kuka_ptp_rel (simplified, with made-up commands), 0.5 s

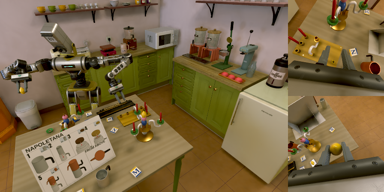R joints 82 60 -55 127 -111 85 49, 466 -197 342, 70 18 -69, 25 -97 -1, 32. L joints 46 98 -54 126 -132 71 82, 399 485 194, 50 44 -75, 66 -75 0, 35. Torso joints 417. Base. Camera 1444 684 914, -84 -2 -55, 0 100 -3

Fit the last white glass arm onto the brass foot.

R: PTP_REL {A1 -0.02, A2 0.06, A3 0.02, A4 0.02, A5 0.02, A6 -0.04, A7 -0.02}
R: GRIP(22.3)
L: PTP_REL {A1 -4.87, A2 3.87, A3 -9.02, A4 -7.82, A5 -5.11, A6 -8.45, A7 10.33}
